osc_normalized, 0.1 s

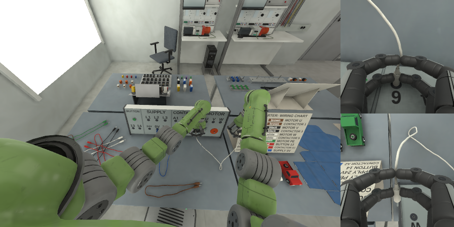R 523 -280 1057, -20 -4 -98, -22 98 0, 0, tips 19 -9 130, 18 5 128, -18 10 131, -18 -12 131. L 550 -61 924, -17 -4 -99, -27 96 1, 0, tips 18 11 129, 18 -2 131, -18 -11 133, -18 10 133. Base. Head 14 50. Camera 102 17 1657, 62 16 -77, 25 -97 0

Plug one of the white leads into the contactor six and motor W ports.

[0.005, 0.000, -0.002, 0.000, 0.000, 0.000, 1.00, 0.000, 0.000, 0.000, 0.000, 0.000, 0.000, 0.000, 0.000, 0.000, 0.000, 0.000, 0.000, -0.005, -0.001, 0.000, 0.000, 0.000, 0.000, 0.89, 0.000, 0.037, 0.019, 0.000, -0.075, 0.025, 0.000, -0.070, 0.026, 0.000, 0.074, 0.025, 0.003, 0.000, 0.001, 0.000, 0.000]
